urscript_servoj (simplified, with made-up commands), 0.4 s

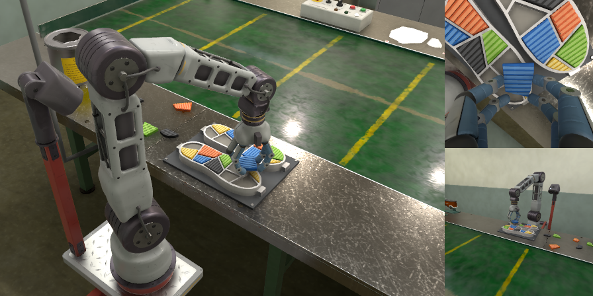R joints 20 -6 126 0 60 17, 638 -116 69, 0 0 -100, 80 -60 0, 45, tips 18 -31 146, 18 30 146, -18 23 145, -18 -24 145. Torso joints 204. Camera -170 -614 879, 63 46 -62, 60 -80 2
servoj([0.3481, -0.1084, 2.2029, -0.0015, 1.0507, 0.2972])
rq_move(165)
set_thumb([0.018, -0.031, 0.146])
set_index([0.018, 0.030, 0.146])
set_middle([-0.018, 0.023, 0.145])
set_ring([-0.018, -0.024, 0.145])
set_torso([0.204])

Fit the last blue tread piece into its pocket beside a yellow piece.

servoj([0.2988, -0.0957, 2.2212, 0.0061, 1.0194, -0.2903])
rq_move(195)
set_thumb([0.018, -0.025, 0.145])
set_index([0.018, 0.022, 0.145])
